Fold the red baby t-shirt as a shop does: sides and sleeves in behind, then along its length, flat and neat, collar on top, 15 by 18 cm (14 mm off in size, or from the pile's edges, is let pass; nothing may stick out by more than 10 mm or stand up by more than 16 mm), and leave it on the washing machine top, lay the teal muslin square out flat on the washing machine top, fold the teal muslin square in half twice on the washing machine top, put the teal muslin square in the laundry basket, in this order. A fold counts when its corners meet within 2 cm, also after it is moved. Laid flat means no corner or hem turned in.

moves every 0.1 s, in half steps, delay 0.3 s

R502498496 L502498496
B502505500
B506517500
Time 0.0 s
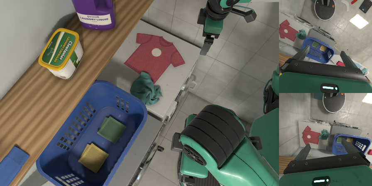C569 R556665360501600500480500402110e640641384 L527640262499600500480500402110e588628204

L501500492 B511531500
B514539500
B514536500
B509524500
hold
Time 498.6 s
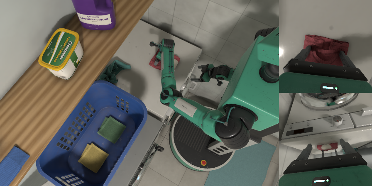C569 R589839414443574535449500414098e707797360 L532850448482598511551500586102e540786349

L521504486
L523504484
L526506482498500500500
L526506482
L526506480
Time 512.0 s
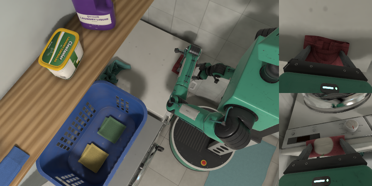C569 R589853424443574535448500414098e707802371 L571850436483598510551500586102e550798342

R494490503 L490506501
R492490503 L490504503
R492490503 L488504503
R490492503 L486506503
R492492503 L486504505
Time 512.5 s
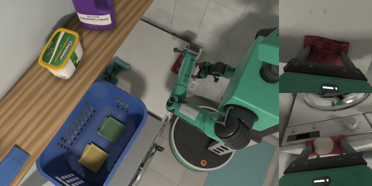C569 R588851425443574535448500414098e706803371 L569850437483598510552500586102e549797342

R492492503 L486504505
R492492505500500500500 L486506503
R490492505 L488504503
R490492505 L490504501
R490494503 L490504501
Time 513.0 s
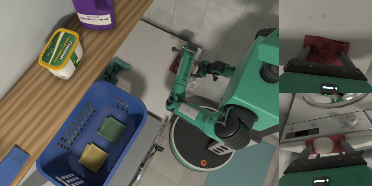C569 R586848427443574535449500414098e704805373 L566851439483598510551500586102e549796343

R492496503 L492504501
R492496505 L492506501
R490498505 L492504501
R490500505 L492504501
R492500503 L492504501
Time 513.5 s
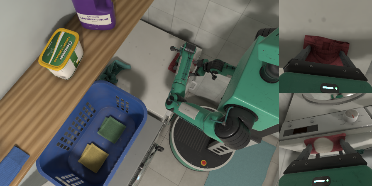C569 R584847428443574534449500414098e702806374 L564851440483598510552500586102e548795344

R492498503 L490504501
R490498505 L490504501
R490500505 L490504501
R492500505 L490506503
R494500503 L488506503
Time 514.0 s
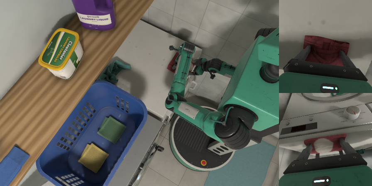C569 R581847429443574534449500414098e699808375 L563851441483598510551500586102e548795345

R492500503 L488504503
R492500503 L488504501
R492498503 L488506501
hold
R498500500
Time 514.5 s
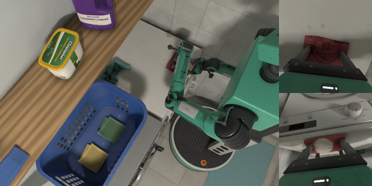C569 R579847431443574534449500414098e697810377 L560851442483598510552500586102e547794346

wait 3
R500502498 L496504498
L496502498
R500502498 L496502498500498504500
L494502500
R500502498500500500500 L494502500
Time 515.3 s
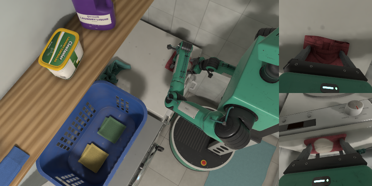C569 R578847431443574534449500414098e696810377 L559851443483598510551500586102e547793346

L494502500
L494502500
L492502501
L492500501
L492500501
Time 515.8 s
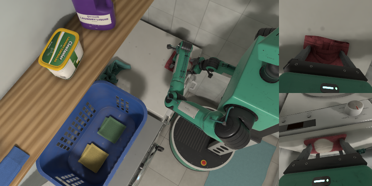C569 R578847431442574534449500414098e696810377 L559850443482598511551500586102e547793346

L492502501
L492502501
L492502501
L492502499
hold
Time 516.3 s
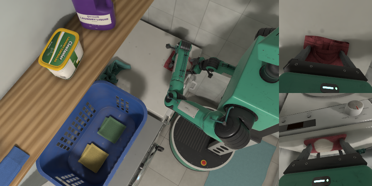C569 R578847431442574534449500414098e696810377 L557850444482598510551500586102e547792347

hold
L498500498
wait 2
L498498498
L498492498
L496486500
L498484500500500500500
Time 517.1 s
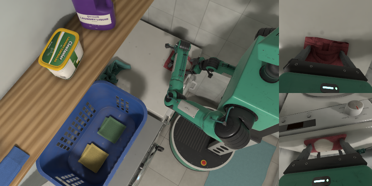C569 R578847431442574534449500414098e696810377 L556850444482598510551500586102e547792347

L500482500
R502502498 L498480498
L498480498
R500502498500500498500 L498482500
L498484500
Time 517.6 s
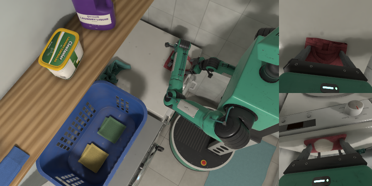C569 R578847431442574534449500414098e696810377 L555847445482598510551501586102e545791348

L500486500
R502502498 L500492498
hold
hold
hold
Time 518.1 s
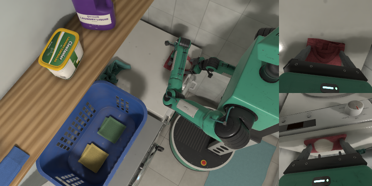C569 R578847431442574534449500414098e696810377 L555843445482598510551501586102e545790348

hold
L504496496
L506494495500500498500
L509492493
L509492493498500498500
L511492493
L511492493
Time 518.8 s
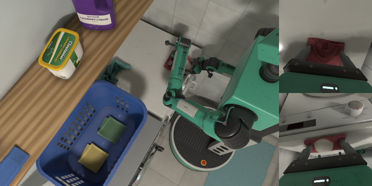C569 R578847431442574534449500414098e696810377 L556843444482598510551500586102e544790348

L513494491500500498500
L513494491
L513492491498500498500
L513492491498500498503
L513494493
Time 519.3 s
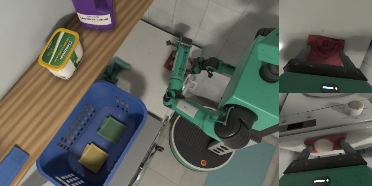C569 R578847431442574534449500414098e696810377 L558841443484598509551500586102e545791347

L513496491500500498500
L513496491
L513496491498500498500
L515496491498500498500
L515496491498500496500
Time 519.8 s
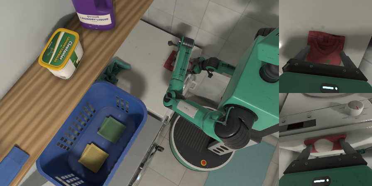C569 R578847431442574534449500414098e696810377 L562840441486599508551500586105e545792347

L515498491
L513498491
L515498491498500498500
L513498491
L513498493500500498500
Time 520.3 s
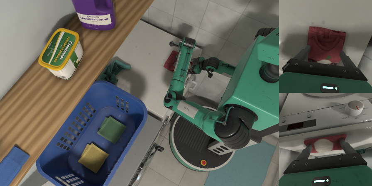C569 R578847431442574534449500414098e696810378 L565840440488599507551500586105e546793346

L513498491500500498500
L515502491
L517506491
L515510493
L513512493
